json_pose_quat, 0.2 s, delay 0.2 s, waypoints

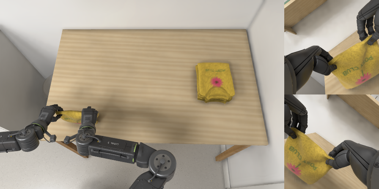R 538 -63 989, 36 17 -92, 93 4 38, 3, tips 15 32 104, 19 48 107, 4 47 105, -12 42 103, -23 41 92. L 540 64 989, 36 -17 -92, -93 5 -37, 3, tips 14 -34 103, 17 -50 105, 2 -48 104, -11 -44 103, -23 -44 92. Base. Camera 221 -361 1952, 40 6 -91, 6 -100 -4
{"right": {"position": [0.538, -0.063, 0.989], "rotation": [0.077, 0.665, 0.718, 0.191], "gripper": 0.003, "thumb": [0.015, 0.032, 0.104], "index": [0.019, 0.048, 0.107], "middle": [0.004, 0.047, 0.105], "ring": [-0.012, 0.042, 0.103], "little": [-0.023, 0.041, 0.092]}, "left": {"position": [0.540, 0.064, 0.989], "rotation": [0.074, -0.663, 0.721, -0.189], "gripper": 0.003, "thumb": [0.014, -0.034, 0.103], "index": [0.017, -0.050, 0.105], "middle": [0.002, -0.048, 0.104], "ring": [-0.011, -0.044, 0.103], "little": [-0.023, -0.044, 0.092]}, "base": [0.000, 0.000, 0.000]}

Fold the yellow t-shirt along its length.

{"right": {"position": [0.498, -0.063, 1.022], "rotation": [0.070, 0.666, 0.719, 0.183], "gripper": 0.000, "thumb": [0.017, 0.064, 0.087], "index": [0.016, 0.025, 0.096], "middle": [0.004, 0.038, 0.100], "ring": [-0.010, 0.040, 0.102], "little": [-0.023, 0.042, 0.092]}, "left": {"position": [0.498, 0.063, 1.022], "rotation": [0.082, -0.662, 0.719, -0.197], "gripper": 0.000, "thumb": [0.017, -0.061, 0.088], "index": [0.017, -0.031, 0.097], "middle": [0.003, -0.039, 0.101], "ring": [-0.011, -0.043, 0.102], "little": [-0.023, -0.043, 0.092]}, "base": [-0.001, 0.000, 0.000]}
